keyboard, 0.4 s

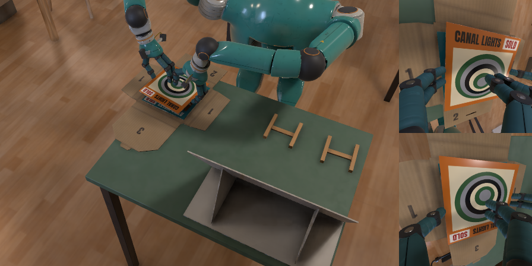R -138 1014 1086, 30 93 -20, 78 -36 -51, 73, tips 0 -46 145, 12 44 147, -12 44 147. L -50 1014 1014, -30 93 19, -78 -36 51, 72, tips 0 45 146, 12 -44 147, -12 -45 147. Base. Camera 1075, 0 78 63, 100 0 0

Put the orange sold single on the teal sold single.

R> a2 f15 s4 q3 x15 thumb 0 0 1 L> d3 f16 w6 q3 x15 index 0 0 -1
